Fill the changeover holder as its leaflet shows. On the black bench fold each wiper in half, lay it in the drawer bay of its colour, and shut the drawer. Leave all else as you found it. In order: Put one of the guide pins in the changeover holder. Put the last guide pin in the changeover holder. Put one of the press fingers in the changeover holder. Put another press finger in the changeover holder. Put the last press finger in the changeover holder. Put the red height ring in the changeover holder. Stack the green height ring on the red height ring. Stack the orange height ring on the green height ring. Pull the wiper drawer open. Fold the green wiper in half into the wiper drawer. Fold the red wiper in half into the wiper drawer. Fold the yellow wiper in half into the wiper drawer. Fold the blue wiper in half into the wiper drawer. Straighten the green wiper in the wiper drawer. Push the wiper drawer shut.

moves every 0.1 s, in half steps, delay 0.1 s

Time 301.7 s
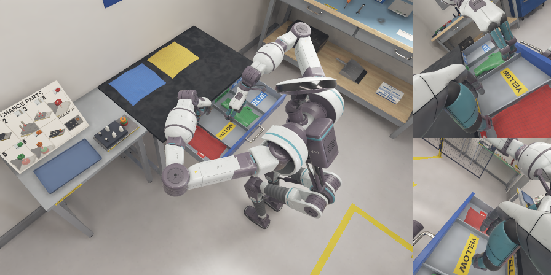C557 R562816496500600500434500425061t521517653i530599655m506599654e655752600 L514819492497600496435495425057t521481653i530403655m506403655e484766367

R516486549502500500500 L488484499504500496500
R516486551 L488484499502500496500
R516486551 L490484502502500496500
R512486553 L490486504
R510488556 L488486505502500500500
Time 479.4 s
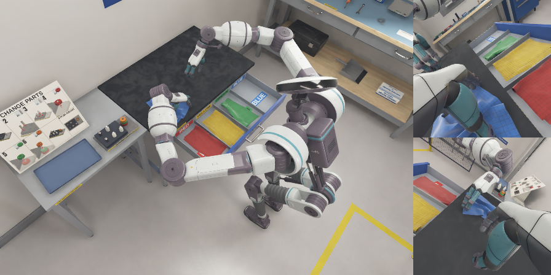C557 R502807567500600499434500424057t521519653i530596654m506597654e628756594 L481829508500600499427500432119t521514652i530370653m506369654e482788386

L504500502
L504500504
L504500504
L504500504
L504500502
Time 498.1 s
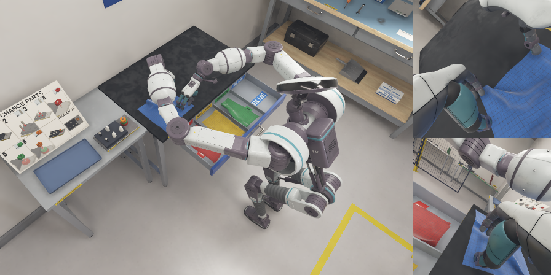C557 R489826517478595477438468428053t519523653i530596654m506597654e620779591 L453826548471594485437469429054t521480653i530407654m506404654e484778436

R518510499t506489501 L507508516i500488501
R516510499t506488500 L507508516
R514510501 L505508512i500487501
R512512503t506488500 L504508510i500486501
R508510502t505488501 L504508508
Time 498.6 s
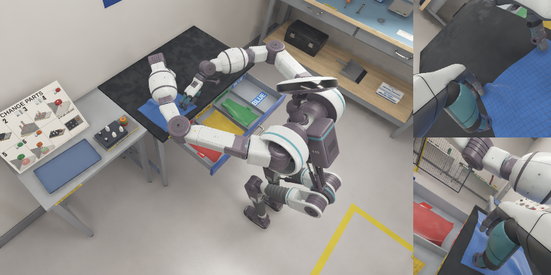C557 R493826517479595477438468428055t522521653i530596654m506597654e623778592 L454826551471594485437469429054t521480653i530407654m506404654e485778439

Rt505488501 Li500486501
Li500486501
Li501485501
R502512502
R502508502t504486501i500503500m500503500 L502508504t500503500i501482500m500497500
R502504502t504485501 L502504504
R502498502t504485500 L502498504i500482499
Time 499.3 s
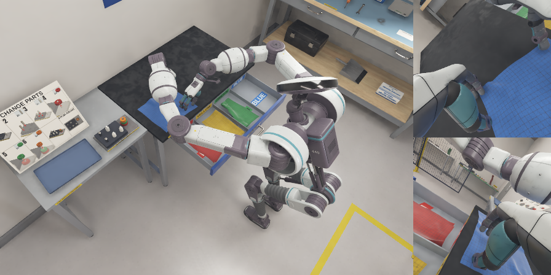C557 R493826517479595476438468428057t522519653i530597654m506597654e624778592 L454826551471594485437469428056t521480653i530404655m506403654e485778440

R502494502 L502494504i500485499
R500490504t501491499 L502490504i500491499
R500486502t499497500 L500486502i500498500
R500484500t496508500 L500484500i500508500
R500486498t496511500 L500488500i500513500
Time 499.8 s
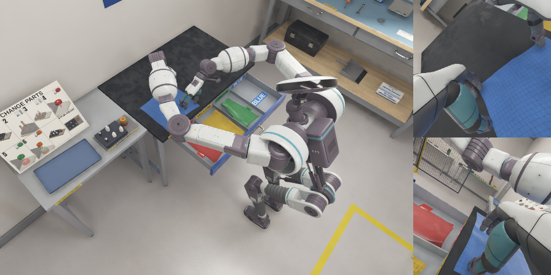C557 R494824517479595476438468429074t526505653i530599654m506599654e624778593 L455823552471594485437469429069t521483653i530387654m506401654e485777440

R498492498t497510500 L500492498i500512500
R496498498502500498500 L498496496502500498500
R490500494504500496500e480480493 L493500488504500494500
R483500487506500492500e468470489 L489502479504500490500
R475502481510500490500e457464482 L483502469507500486500
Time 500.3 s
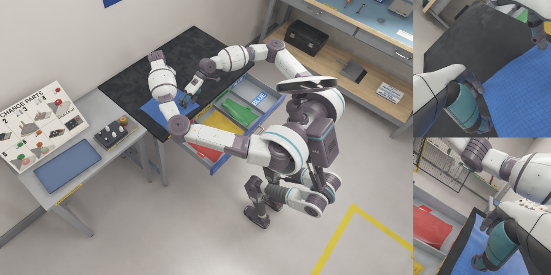C557 R493822516480595477437470428063t522516653i530599654m506599654e623775592 L454821551472595486437471428062t521483653i530400654m506401654e485777439

R467502475515500487500e443458473 L480502461509498484500
R463500472517500485500e431452465 L476502457511498480500
R461500468517500485500e432450461 L476502453511498478500
R461502470517500487500 L476504455509498480500
R463504472517500487500 L478504457509498482500
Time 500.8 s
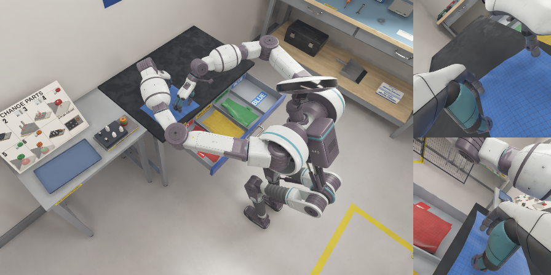C557 R485822510492599489435486425063t522516653i530599654m506599654e607765585 L450822541487599493434487426062t521483653i530401654m506401654e483781430

R469504477513500489500 L482506465509500484500
R475504483510500492500 L483506471507500488500
R483506487506500496500 L491506482502500494500
R490504492 L495506488
R494506496 L496506492
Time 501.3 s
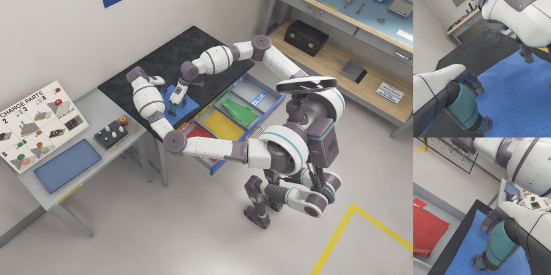C557 R478823505501600499434500425063t522516653i530599654m506599654e595759575 L446823533499600500434499425062t521483653i530401654m506401654e482785423

R496508498 L496508494e498496494
R496510498 L498512496
R496510498 L498510498
R498512498e494496496 L500510498500500498500
R500510498e496498498 L498510500
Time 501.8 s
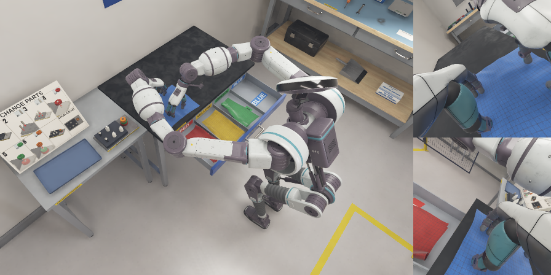C557 R477825504500600499434500425063t522516653i530599654m506599654e593760574 L445825531499600499434499425062t521483653i530401654m506401654e482785422

R500508498 L500510500
R500510500 L500510500
hold
R500504500
hold
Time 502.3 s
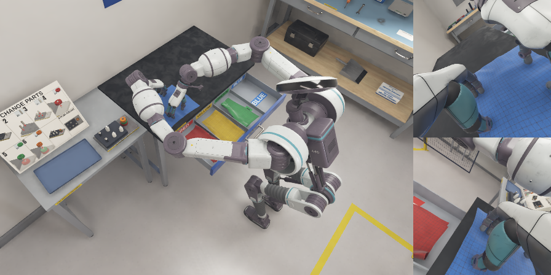C557 R476828504500600499434500425063t522516653i530599654m506599654e593761574 L445828531500600499434499425062t521483653i530401654m506401654e482787422

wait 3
R502498502 L502500500
L504500502
R504498504502500500500 L506500504
R506498504 L508498504
R506496506 L508498504
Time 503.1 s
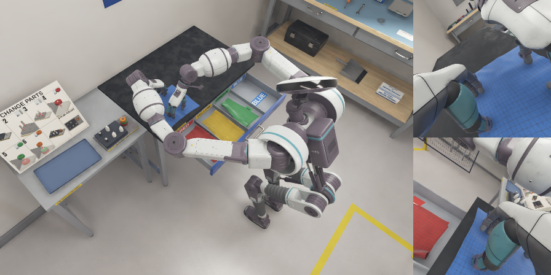C557 R477828505500600500434500425063t522516653i530599654m506599654e593760575 L445828532500600499434499425062t521483653i530401654m506401654e482787422

R506496506 L508498506
R508498506 L510500506
R508500506502500498500 L510500506
R508502506 L508500506
R506502504500500500500 L508502508
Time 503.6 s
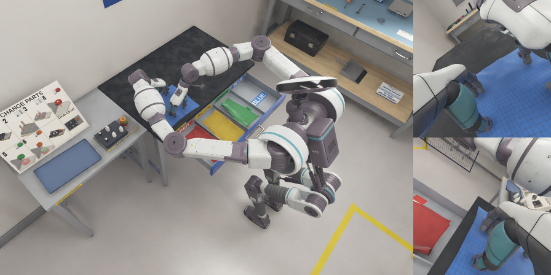C557 R479827506501600500434501425063t522516653i530599654m506599654e595760576 L448827533500600499434499425062t521483653i530401654m506401654e482787422

R506504506 L506504506
R504506504 L506506506
R502508502 L502508502
R502510500 L500510500
R500508500 L500510500
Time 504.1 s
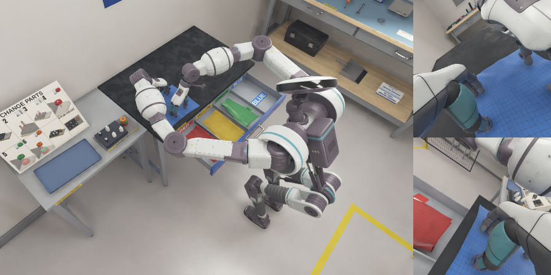C557 R480828507501600500434501425063t522516653i530599654m506599654e596761577 L449828535500600499434499425062t521483653i530401654m506401654e482788423

R500506500 L500508500
R500500500t500502500i500498500m500499500 L500500500
Rt500506500i500496500m500498500
Rt500511499i500493499m500496499
Rt500511499i500492499m500495499
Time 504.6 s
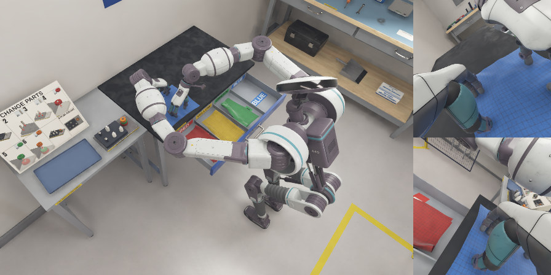C557 R480829507501600500434501425060t522518653i530598654m506599654e596761577 L449829535500600499434499425062t521483653i530401654m506401654e483788423

Rt500510499i500492500m500495500
Rt500508499i500494500m500495500
Rt500503500m500496500
Rm500496500
R500502502t500498500 L500502500
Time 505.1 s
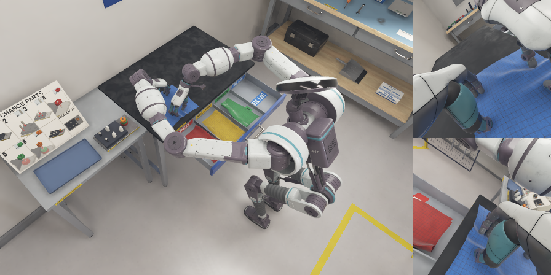C557 R480829507501600501434501425038t522531652i530588654m506591654e596761577 L449829535500600499434499425062t521483653i530401654m506401654e483788423

R500504502t500498500 L500504500
R500504500m500498500
R500506500t500498501i500500501 L500506500
Rt500498501
hold
L500504500500500500500t501500500
R500506502t500499500 Lm500500501
hold
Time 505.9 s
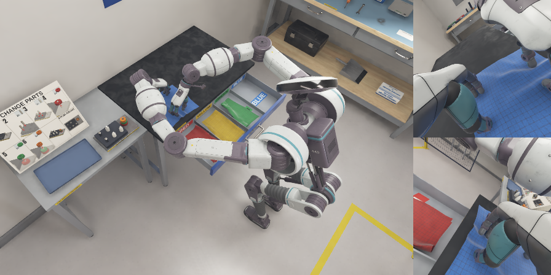C557 R480829507500600500434500425038t521529653i530586654m506588654e596762577 L449829535499600500434499425062t521483653i530401654m506401654e483788423

Li500500501
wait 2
R500498500 L500504500m500499500
R500488500 L498502500i500500499
R500476500 L500498500
R500470500 L500496500i500500499m499499500
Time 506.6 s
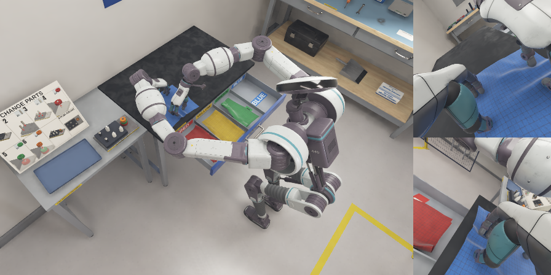C557 R480827507501600500434501425039t521529653i530587655m506588654e596761577 L449829535500600500434500425062t522483653i530401655m506401655e483788422

R500472500t500498501i500502500m500502501 L500494498
R498478500t500494501i500506500m500505501 L500494498m500500499
R498488500t500491500i500509500m500509500 Lm501500500
Rt500490500i500510500m500510500
hold
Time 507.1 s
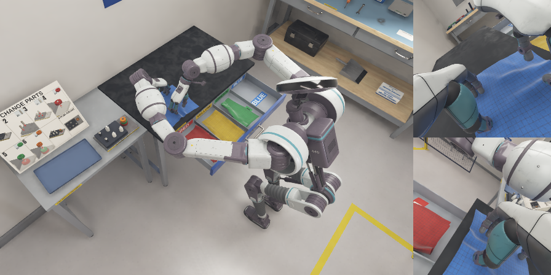C557 R480822507501600500434501425052t521522653i530594655m506594654e597759577 L449828534499600500434499425062t522483653i530401654m506400654e482788422

hold
Lt500497500i500503501m500504500
Lt500495500i500505501m500505500
Li500505500m500505500
Lt499496500i500506500m500505500
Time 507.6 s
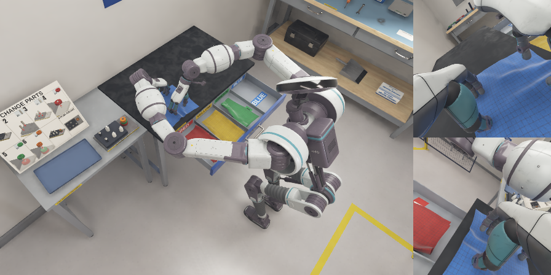C557 R480822507501600500434501425062t521517653i530599655m506599655e597759577 L449828534499600500434499425056t522480653i530404655m506404655e482788422

Lt499496500i500505500m500505500
Lt500496500
Lt500500499i500501500m500501500
Lt501493499i500505499m500503499
Lt500499500i500500499m500501500
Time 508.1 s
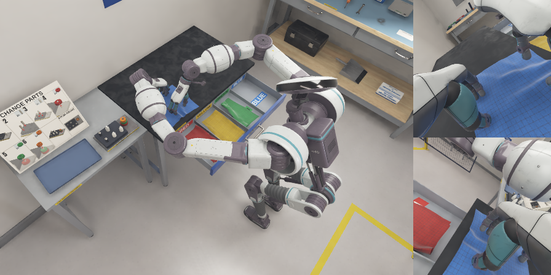C557 R480822507501600500434501425062t521517653i530599655m506599655e597759577 L449828534499600500434499425046t521476653i530410655m506409655e482788422

Lt500497500i500502500
Lt499501500i500498500
Lt500501500
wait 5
L500502500
hold
L500504500
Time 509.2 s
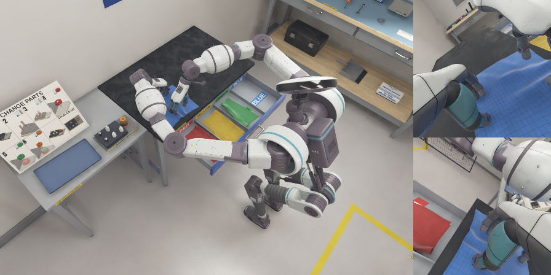C557 R480822507501600500434501425062t521517653i530599655m506599655e597759577 L449828534499600500434499425043t522474653i530411654m506410655e482788422

L500506500
L500508500
L500508500
L500500500
Lm499499500
hold
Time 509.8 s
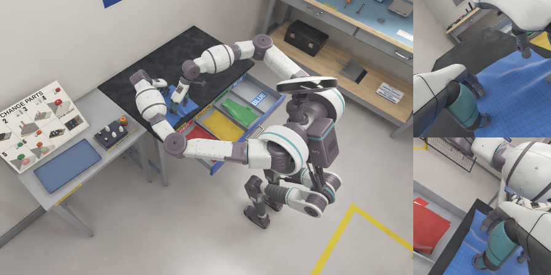C557 R480822507501600501434501425062t521517653i530599655m506599655e597759577 L449829534499600500434499425043t522474653i530411654m506410654e483789422

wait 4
L500502500
L500504500
hold
L500506500m501500500
Li500499501
hold
L500504500t500500501
hold
Li500498500
hold
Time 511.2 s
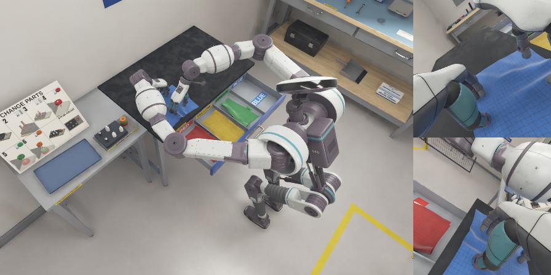C557 R480822507501600501434501425062t521517653i530599655m506599655e597759577 L449829534500600500434499425043t521474654i530411655m506410654e483789422

Lt500500499i500498500
hold
Lt500498499i500500501
Lt500496500i500504500m499504500
Li500505500
Li500506499m500504500
Lt500497500m500505500
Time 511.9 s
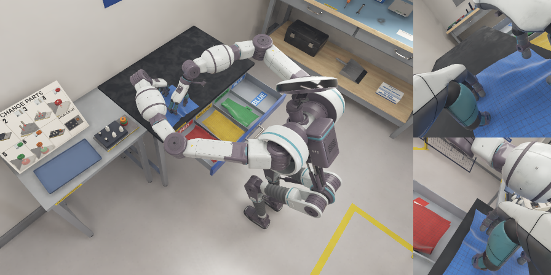C557 R480822507501600500434501425062t521517653i530599655m506599655e597759577 L450829534500600500434500425038t522471653i530412655m505413654e483789422

Lt500496500i500506500
Li500504500m500504500
Lt500496500i500504500m500505500
Lt500496500i500506500
Lt500495500m500505500
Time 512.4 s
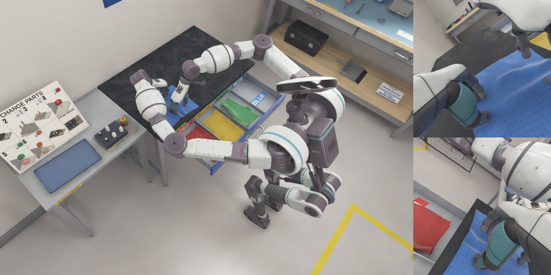C557 R480822507501600501434501425062t521517653i530599655m506599655e597759577 L449829534499600499434499425029t522469653i530419654m506420654e483789422

Lt500494500i500505500m500505500
Lt500498499i500506499m500505500
Li500506499m500505500
Lt500499499i500505500m500505500
Li500504500m500505500
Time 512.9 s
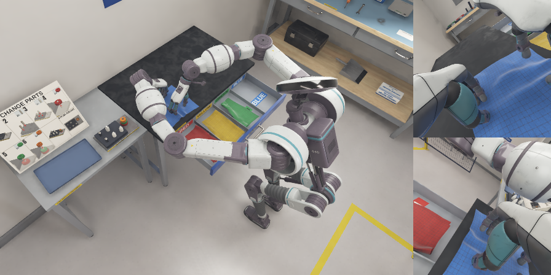C557 R480822507501600501434501425062t521517653i530599655m506599655e597759577 L449829534499600499434499425021t522468653i530427654m506427654e483789422

Li500504500m500505500
Li500505500m500505500
Li500505500m500505500
Li500506500m500505500
Li500507499m500505500
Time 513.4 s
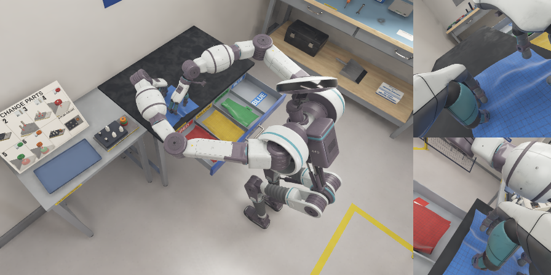C557 R480822507501600500434501425062t521517653i530599655m506599655e597759577 L450829535500600500434499425014t522467653i530431655m506435655e483789422

Lt500495499i500505498m500501499
Lt501483496i500512495m500504497
Lt502473493i499517493m501507496
Lt503473491i499517492m501508496
Lt502480493i499513494m501506497
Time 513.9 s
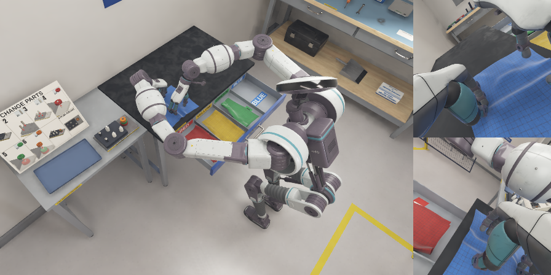C557 R480822507501600500434501425062t521517653i530599655m506599655e597759577 L449829534500600500434499425000t522454650i530441652m506442651e483789422

L500502502t503480493i499515494m500505499
L500504502
L500504500t503479492i498516493m500506498
Lt504478492i500517492
Li500517492
